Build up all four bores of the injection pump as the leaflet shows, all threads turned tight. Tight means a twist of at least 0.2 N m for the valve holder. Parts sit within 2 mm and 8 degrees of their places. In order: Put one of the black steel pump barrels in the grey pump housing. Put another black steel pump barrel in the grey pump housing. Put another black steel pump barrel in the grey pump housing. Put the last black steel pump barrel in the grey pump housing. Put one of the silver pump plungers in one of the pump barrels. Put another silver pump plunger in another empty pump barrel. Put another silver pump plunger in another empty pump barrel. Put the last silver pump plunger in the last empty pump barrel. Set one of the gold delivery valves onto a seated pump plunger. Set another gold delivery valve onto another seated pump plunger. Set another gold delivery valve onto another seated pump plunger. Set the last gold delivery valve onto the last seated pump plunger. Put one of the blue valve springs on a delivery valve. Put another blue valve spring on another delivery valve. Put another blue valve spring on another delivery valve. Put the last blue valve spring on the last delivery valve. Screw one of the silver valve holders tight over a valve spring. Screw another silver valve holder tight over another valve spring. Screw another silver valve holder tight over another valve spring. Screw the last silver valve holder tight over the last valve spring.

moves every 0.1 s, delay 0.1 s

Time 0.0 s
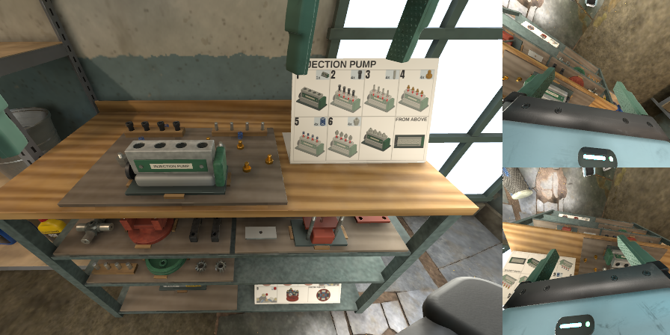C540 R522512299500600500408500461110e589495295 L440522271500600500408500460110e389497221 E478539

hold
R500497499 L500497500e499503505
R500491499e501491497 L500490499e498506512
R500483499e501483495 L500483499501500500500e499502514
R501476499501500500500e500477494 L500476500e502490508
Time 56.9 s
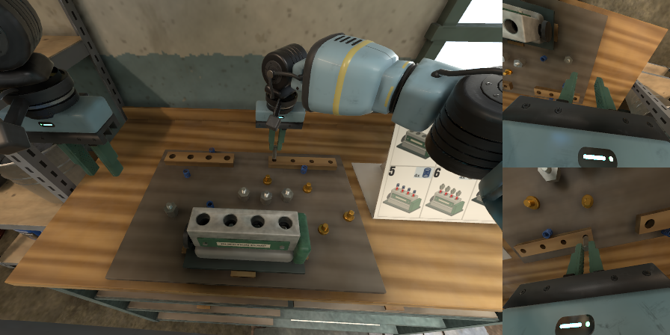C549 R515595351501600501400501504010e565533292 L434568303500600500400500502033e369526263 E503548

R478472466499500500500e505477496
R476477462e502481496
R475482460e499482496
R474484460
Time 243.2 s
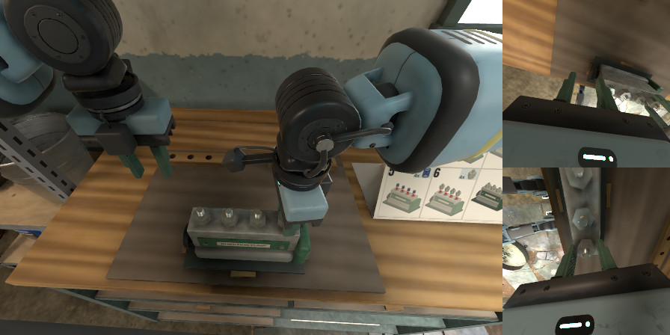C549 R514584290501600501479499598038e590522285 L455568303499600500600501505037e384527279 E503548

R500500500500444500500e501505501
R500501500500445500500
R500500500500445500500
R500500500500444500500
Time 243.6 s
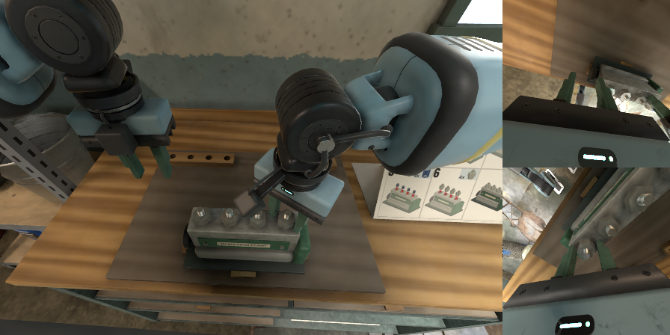C549 R514584290501600501414500551038e590525286 L455568303499600500600501505037e384527279 E503548

R500500500500444500500e501506501
R500500500500444500500
R500500500500444500500
R500500500500446500500e500506501
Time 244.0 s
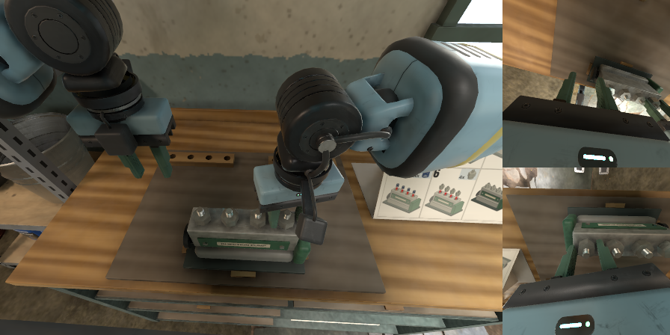C549 R514584290500600501405501469038e590528286 L455568303499600500600501505037e384527279 E503548

R500500500500452500500
R500500500500470500500
R500500500500489500500
R500500500
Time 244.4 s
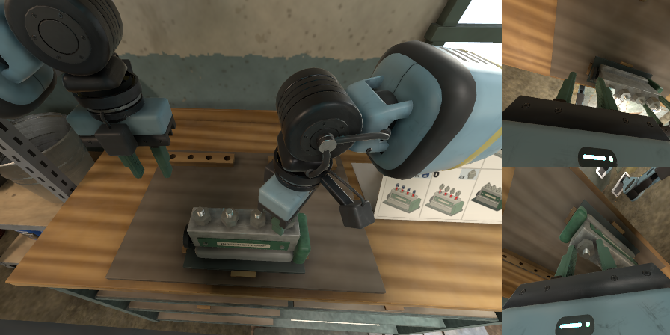C549 R514584290500600501436501423038e591531287 L455568303499600500600501505037e384527279 E503548

R500500500500500500462
hold
hold
hold
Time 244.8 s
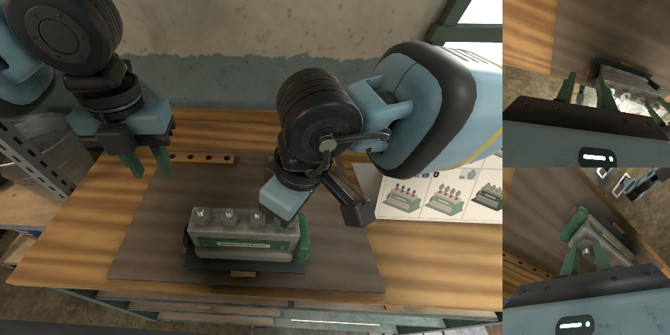C549 R514584290500600501437501423027e591531287 L455568303499600500600501505037e384527279 E503548

R500500500500504500500
R500500500500524500500
R500500500500544500500e498492499
R500500500500554500500
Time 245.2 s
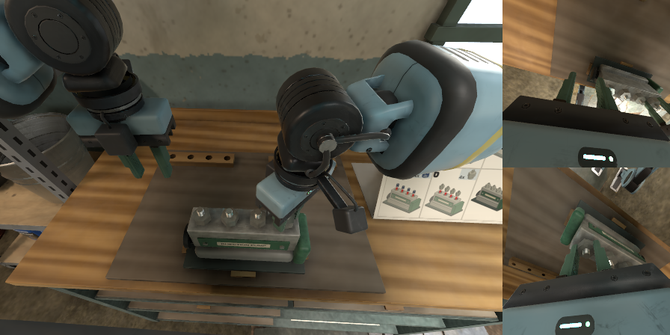C549 R514584290500600501420501440027e591531287 L455568303499600500600501505037e384527279 E503548

R500500500500556500500
R500500500500556500500e499493499
R500500500500556500500
R500500500499555500500e499492499
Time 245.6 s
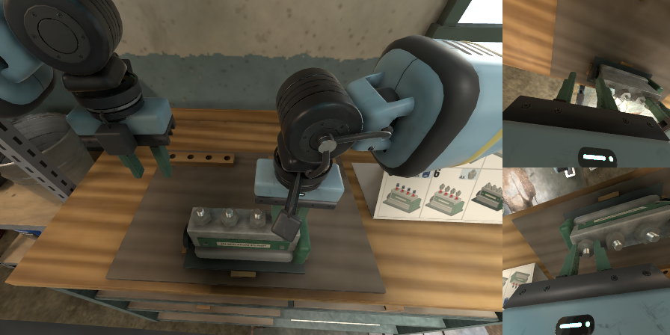C549 R514584290500600501402500519027e590527286 L455568303499600500600501505037e384527279 E503548

R500500500499555500500
R500500500500556500500
R500500500500556500500e500491498
R500500500500556500500
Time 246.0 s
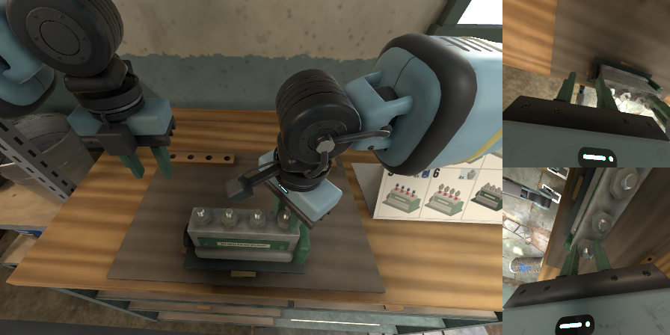C549 R514584290501600501448499585027e590525286 L455568303499600500600501505037e384527279 E503548

R500500500500556500500
R500501500500556500500e498491498
R500501500499556500500
R500501500499556500500
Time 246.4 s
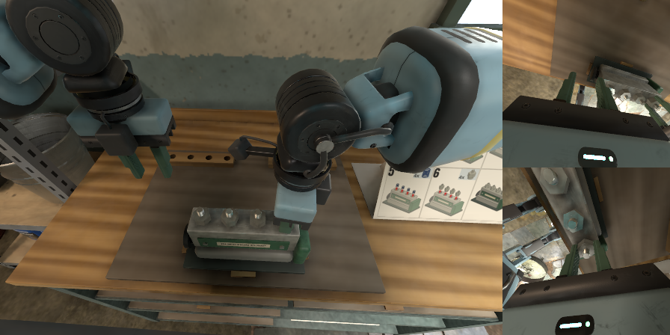C549 R514584290501600501528499596027e590520285 L455568303499600500600501505037e384527279 E503548

R500501500500556500500e498488497
R500501500500556500500
R500501500499556500500
R500501500499556500500
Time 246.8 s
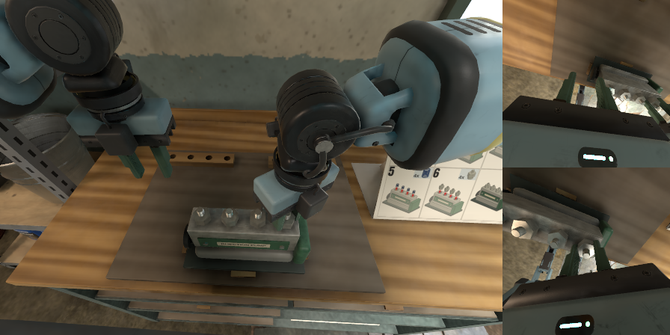C549 R514584291500600501594499533027e589515283 L455568303499600500600501505037e384527279 E503548

R500501500500555500500e497487496
R500501500500556500500
R500501500500556500500
R500501500500556500500
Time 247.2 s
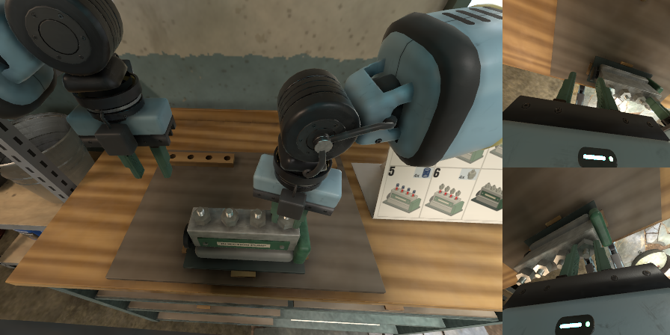C549 R514584290500600501592500462027e588511282 L455568303499600500600501505037e384527279 E503548

R500501500500556500500
R500501500500554500500e495486495
R500501500500548500511
R500501500500529500500
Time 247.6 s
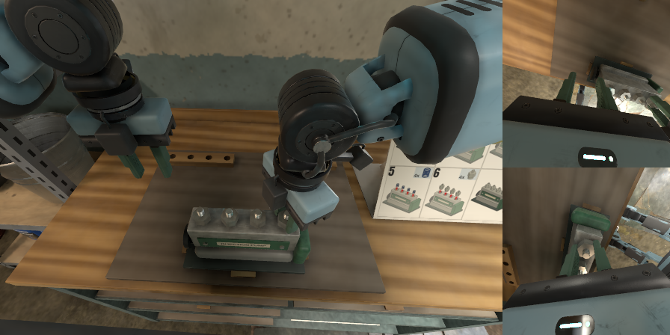C549 R514584290500600501528501404032e586505280 L455568303499600500600501505037e384527279 E503548

R500500500500510500500
hold
R500500500500500500500
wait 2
R500500500500477500500
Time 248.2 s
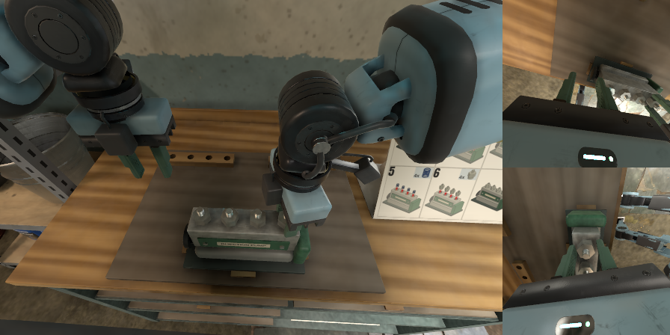C549 R514585290500600501519501402038e585504280 L455568303499600500600501505037e384527279 E503548

R500500500500453500500
R500500501500445500500e503513505
R500500501500445500500
R500500500500444500500
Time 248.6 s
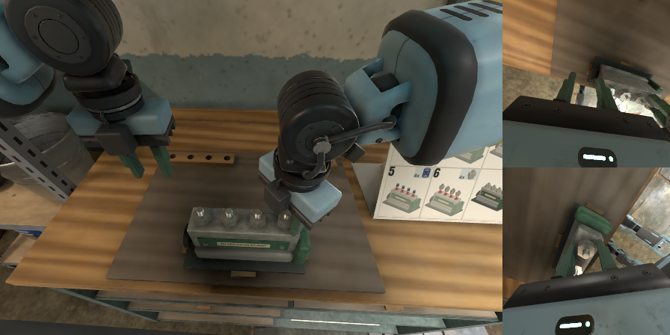C549 R514585290500600501568500426038e587508281 L455568303499600500600501505037e384527279 E503548

R500500500500444500500e503512504
R500500500500444500500
R500500500500444500500e503510503
R500500500500444501500
